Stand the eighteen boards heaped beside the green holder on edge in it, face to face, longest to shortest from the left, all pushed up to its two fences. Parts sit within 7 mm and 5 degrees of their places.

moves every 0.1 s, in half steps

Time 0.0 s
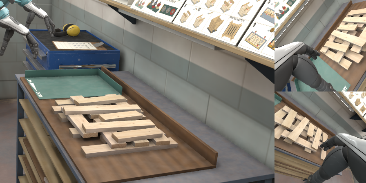C518 R401599624500600500599500514096t515488623i521606624m504606625e376560547 L399596711500600500401500486096t515512623i521394624m504394625e328582752

hold
R502502498500496500500 L500502502500504500500
R506502494500492500500 L500504506500508500500
R511506484500484500500 L501508514502516498500
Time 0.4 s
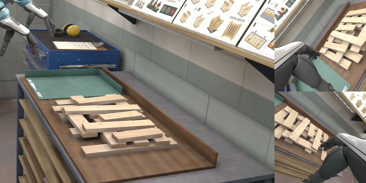C518 R401599623500600500598500518096t515488623i521606624m504606625e375560546 L399597711500600500400500490096t515512623i521394624m504394625e327581753

R517510479500472500500 L503512520504526496500
R521514471500466500500 L505514526504534496500
R523514469500462500500 L505516528502536496500
R523514469502462500500 L505518528502536494500
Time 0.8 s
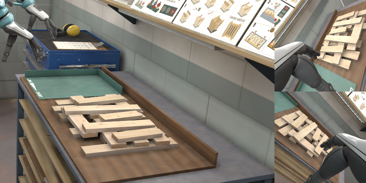C518 R406602617500600499590500543096t515488623i521606624m504606625e369557536 L400600717503600502401503515096t515512623i521394624m504394625e320578759

R525514469502462500500 L503518530504538494500
R525514469500460500500 L503518530504538496500
R525516469500460500500 L505516530504538496500
R523516469500462500500 L505518530504538496500
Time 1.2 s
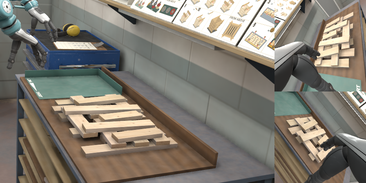C518 R411605610500600500574500567096t515488623i521606624m504606625e363553528 L401604723508600504409505542096t515512623i521394624m504394625e314573764

R523514469500462500500 L505518528502538496500
R525514471500460500500 L505518528502536496500
R525514469500460500500 L505516530504536494500
R525514469500462500500 L505518530504538494500
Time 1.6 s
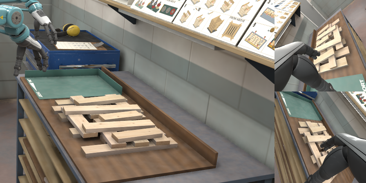C518 R416608604500600500553500585096t515488623i521606624m504606625e362551526 L402607730512599504424507565096t515512623i521394624m504394625e312570767

R525514469500462500500 L505518530504538496500
R523514471500462500500 L505516528504538496500
R521516473500462500500 L503516528504536496500
R519512477500468498500 L503514522504528496500
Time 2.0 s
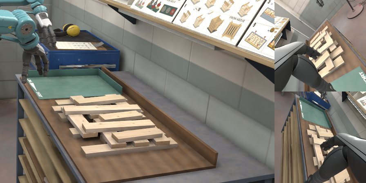C518 R421611598500600500528500596096t515488623i521606624m504606625e363552528 L403611736516599502444507583096t515512623i521394624m504394625e314570766

R513508484500478498500 L501510516504520496500
R506504492500488500500 L500504508502512498500
Re504494502 L500502502
hold
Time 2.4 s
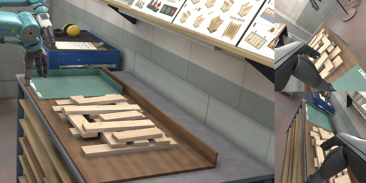C518 R422612596500600500520500598096t515488623i521606624m504606625e365553529 L404612737518598502451507587096t515512623i521394624m504394625e316570766

hold
hold
B501500501
B508497506
B520493516
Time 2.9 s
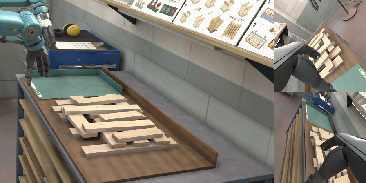C518 R425611597500600500519500598096t515488623i521606624m504606625e367552529 L404612738518598502450507586096t515512623i521394624m504394625e316570765

B533490527
B543487535
B551484541
B556483545
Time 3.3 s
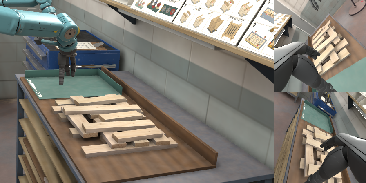C518 R451612609500600500508500600096t515488623i521606624m504606625e397552534 L414612746517598504440507580096t515512623i521394624m504394625e322570764

B556483546
B554484544
B548486539
B540488532
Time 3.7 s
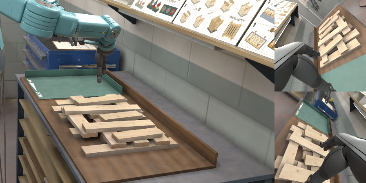C518 R478612626500600500495500600096t515488623i521606624m504606625e436552545 L424612758516598507430507571096t515512623i521394624m504394625e330570763

B529491524
B516495514
hold
hold
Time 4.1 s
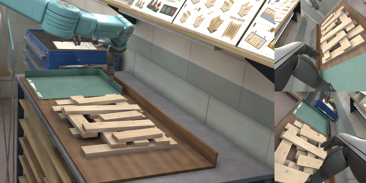C518 R485612632500600500491500600096t515488623i521606624m504606625e449552551 L426612761516598507428507569096t515512623i521394624m504394625e333570763

hold
hold
R504502500
hold
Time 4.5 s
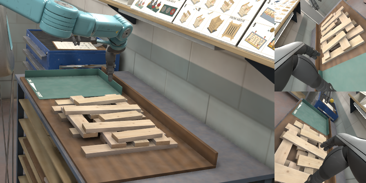C518 R484612631500600500491500600096t515488623i521606624m504606625e448552551 L425612761516598507428507569096t515512623i521394624m504394625e333570763

hold
hold
hold
hold
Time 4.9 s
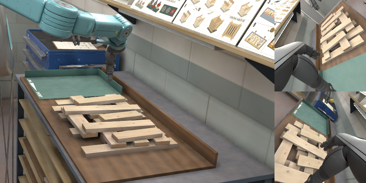C518 R484612631500600500491500600096t515488623i521606624m504606625e448552551 L425612761516598507428507569096t515512623i521394624m504394625e333570763

Re500504498 Le500504502
hold
R500498500e500508498 L500498500e500508504
Re502510498 Le500510504
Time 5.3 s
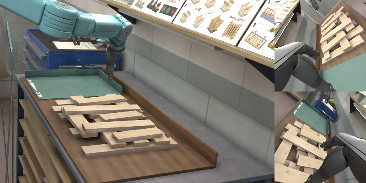C518 R484612631500600500491500600096t515488623i521606624m504606625e449553550 L425612761516598507428507569096t515512623i521394624m504394625e333571763

Re502512496 Le500514504
Re502512496 Le500512504
Re502514496 Le500514506
Re502516496 Le500516506
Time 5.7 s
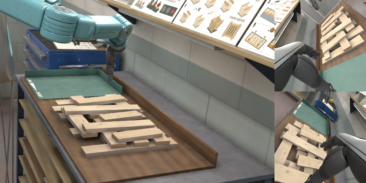C518 R484612631500600500491500600096t515488623i521606624m504606625e449556550 L425612761516598507428507569096t515512623i521394624m504394625e333574764

Re502518496 Le502518506
R500498500e502520496 L500498500e502520506
Re502522496 Le502522506
Re504522496 Le504522508
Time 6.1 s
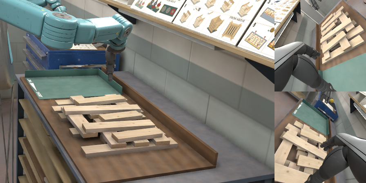C518 R484612631500600500491500600096t515488623i521606624m504606625e449560549 L425612761516598507428507569096t515512623i521394624m504394625e333578765

Re504524498 L500498500e504524508
Re504526498 Le506526508
Re504526498 Le506526508
Re504528498 Le508526508
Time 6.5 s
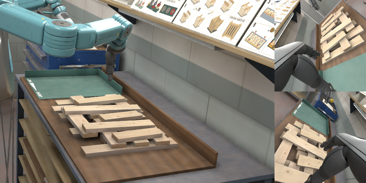C518 R484612631500600500491500600096t515488623i521606624m504606625e450566548 L425612761516598507428507569096t515512623i521394624m504394625e334584767

Re506528498 Le508526508
Re506528500 Le508528508
Re506528500 Le510528508
Re506528500 Le510528508
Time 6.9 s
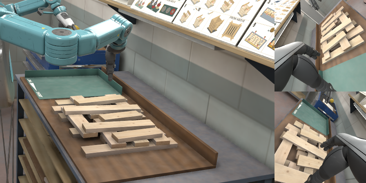C518 R484612631500600500491500600096t515488623i521606624m504606625e451572548 L425612761516598507428507569096t515512623i521394624m504394625e336589769

Re508530500 Le512528508
Re508530502 Le512530508
Re508530502 Le514530509
Re508530502 Le514530509
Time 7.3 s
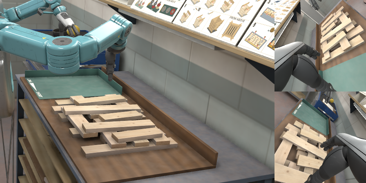C518 R484612631500600500491500600096t515488623i521606624m504606625e453578548 L425612761516598507428507569096t515512623i521394624m504394625e339596771

Re510532504 Le516530509
Re510532504 Le518530509
Re510532506 Le518530509
Re510530506 Le518530509
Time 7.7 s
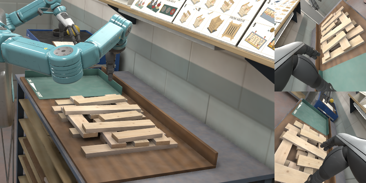C518 R484612631500600500491500600096t515488623i521606624m504606625e455585549 L425611761516598507428507569096t515512623i521394624m504394625e342602773

Re512530506 Le520530509
Re512532506 Le522532509
Re514532509 Le524532509
Re514532509 Le524530509
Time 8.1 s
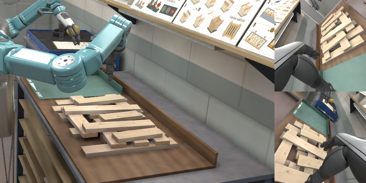C518 R484612631500600500491500600096t515488623i521606624m504606625e458591550 L425612761516598507428507569096t515512623i521394624m504394625e346609774

Re514532511 Le526530509
Re514532511 Le526530507
Re514528511 Le524526507
Re514526511 Le524524507
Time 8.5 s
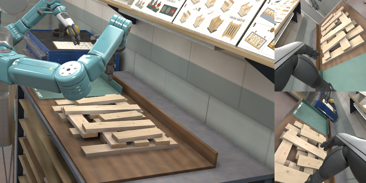C518 R484611631500600500491500600096t515488623i521606624m504606625e461598553 L425611761516598507428507569096t515512623i521394624m504394625e352614776

Re514526511 L500502500e524524507
Re514524511 Le524522507
R500502500e512520508 Le520518507
Re510518508 Le518516505
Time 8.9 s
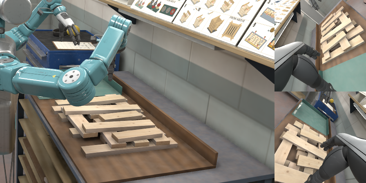C518 R484612631500600500491500600096t515488623i521606624m504606625e463603555 L425612761516598507428507569096t515512623i521394624m504394625e357619778

Re510516508 Le518514503
Re508516508 L500502500e516514503
Re508514506 Le514512505
hold
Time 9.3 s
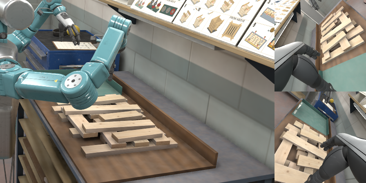C518 R484612631500600500491500600096t515488623i521606624m504606625e465606556 L425612761516598507428507569096t515512623i521394624m504394625e360622778

R500502500e506510506 Le510508502
R500502500e508510508
L502504500
hold
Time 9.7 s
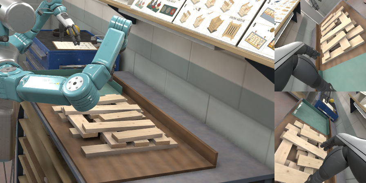C518 R484612631500600500491500600096t515488623i521606624m504606625e466608557 L426612761516598507428507569096t515512623i521394624m504394625e362623779

hold
hold
hold
hold
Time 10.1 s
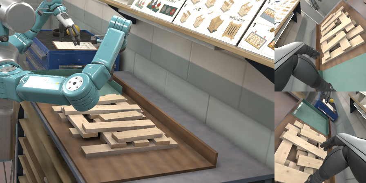C518 R484612631500600500491500600096t515488623i521606624m504606625e466608557 L425612761516598507428507569096t515512623i521394624m504394625e362623779

hold
R504510508500496500500t500503501i500497501m500497500 L496504510502504498500t500497501i500503501m500503500
R509526518500492500500t500508501i500492501m500491500 L493510524504508498500t500492501i500508501m500509500e480500503
R515548533500486500500t500512501i500489501m500488500 L496518552506516496500t500488501i500511501m500512500e466490505
